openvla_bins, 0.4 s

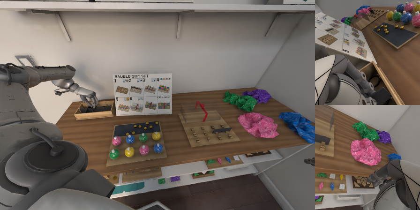R 550 249 351, 0 77 64, 46 -57 68, 104, tips 9 -10 133, 25 112 135, 6 113 135, -11 113 131. L -466 6 763, 6 79 61, -99 12 -5, 0, tips 17 -43 134, 25 -57 136, 7 -57 135, -11 -47 60. Base. Head 27 40. Camera 1375, 0 -77 -64

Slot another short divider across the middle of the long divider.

128 128 128 128 128 128 255 128 128 128 128 128 128 128 128 128 128 128 128 128 131 129 132 128 128 0 127 128 128 128 128 128 128 128 128 128 128 128 128 128 128 128 128
